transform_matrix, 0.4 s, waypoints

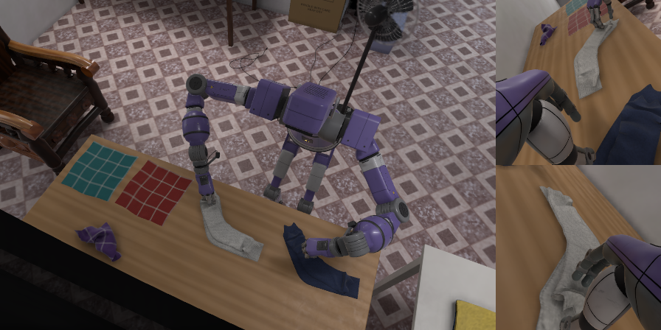R 428 -298 832, 7 6 -100, 78 63 9, 49, tips 15 15 124, 24 79 125, 6 79 125, -10 40 66. L 512 194 962, 1 0 -100, -26 97 0, 24, tips 15 -19 124, 15 -74 125, 7 -43 74, -10 -40 66. Base. Camera 948 116 2184, -47 -21 -86, -43 90 1
right matrix: -0.628 0.775 0.069 0.428 0.778 0.626 0.057 -0.298 0.001 0.090 -0.996 0.832; gripper: 0.049; thumb: 0.015 0.015 0.124; index: 0.024 0.079 0.125; middle: 0.006 0.079 0.125; ring: -0.010 0.040 0.066
left matrix: -0.965 -0.262 0.005 0.512 -0.262 0.965 0.002 0.194 -0.006 0.000 -1.000 0.962; gripper: 0.024; thumb: 0.015 -0.019 0.124; index: 0.015 -0.074 0.125; middle: 0.007 -0.043 0.074; ring: -0.010 -0.040 0.066
base: 0.000 0.000 0.000

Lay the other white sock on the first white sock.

right matrix: -0.628 0.775 0.069 0.427 0.778 0.625 0.056 -0.298 0.001 0.089 -0.996 0.820; gripper: 0.050; thumb: 0.015 0.015 0.125; ring: -0.010 0.041 0.067
left matrix: -0.965 -0.262 0.005 0.511 -0.262 0.965 0.002 0.194 -0.006 0.000 -1.000 0.962
